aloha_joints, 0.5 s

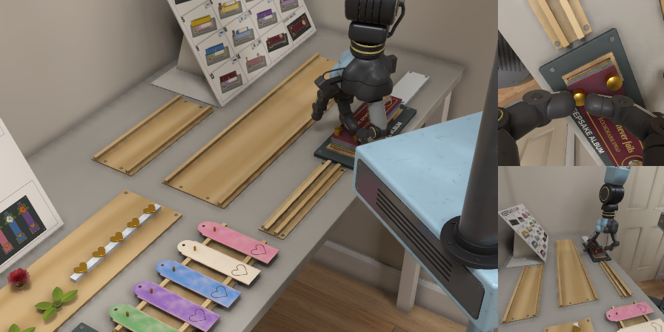R joints -23 28 -17 145 49 10 -43, 441 52 51, 3 0 -100, 100 4 3, 8, tips 0 -18 158, 30 96 176, 0 14 161, -30 95 176. Torso joints 516. Camera -551 719 853, 73 -33 -60, -41 -91 -1
[-0.406, 0.489, -0.291, 2.524, 0.864, 0.173, -0.746, 0.05, 0.000, -0.018, 0.158, 0.030, 0.096, 0.176, 0.000, 0.014, 0.161, -0.030, 0.095, 0.176, 0.516]

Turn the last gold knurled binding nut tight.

[-0.319, 0.471, -0.204, 2.525, 0.685, 0.159, -0.982, 0.07, 0.000, -0.019, 0.158, 0.030, 0.096, 0.175, 0.000, 0.016, 0.161, -0.030, 0.094, 0.177, 0.516]
